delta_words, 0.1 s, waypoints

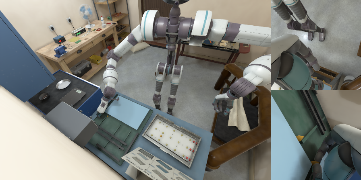R -437 979 608, -48 87 9, -33 -8 -94, 0, tips 24 44 133, 27 70 135, 9 54 91. L 531 788 452, 7 89 -45, 28 -45 -84, 25, tips 22 -36 153, 30 -81 154, 6 -81 155. Base. Camera 992, -8 74 67, 99 10 0

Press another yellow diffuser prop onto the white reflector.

R up 2 ccw 1t501503499i501497498m500499498 L left 1 tipaway 0 close 1t500500500i501501500m500500500 B500500500
